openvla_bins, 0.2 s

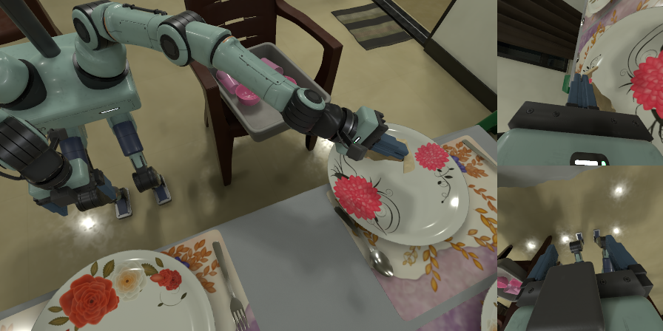R -362 78 613, -2 50 87, -92 32 -21, 94. L 311 -32 566, 92 33 20, -37 61 70, 2. Camera 1333, 2 -50 -87

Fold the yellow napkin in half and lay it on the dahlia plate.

128 128 128 128 128 128 255 142 102 144 129 123 119 1
